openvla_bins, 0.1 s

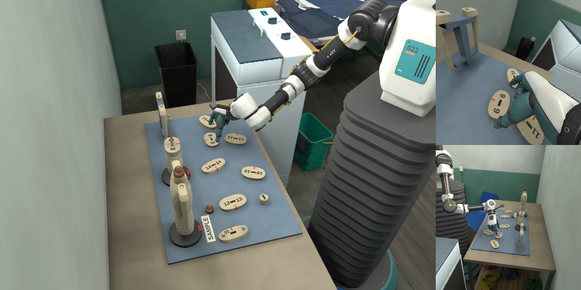R -14 -58 1408, -33 75 57, -27 -65 71, 63, tips 15 -6 124, 15 99 125, 6 44 74, -10 41 66, -22 39 60. Base. Camera 979, 0 -73 -68

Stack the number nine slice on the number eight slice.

128 128 128 128 128 128 167 128 128 128 128 128 128 128 128 128 128 128 128 128 128 128 128 128 128
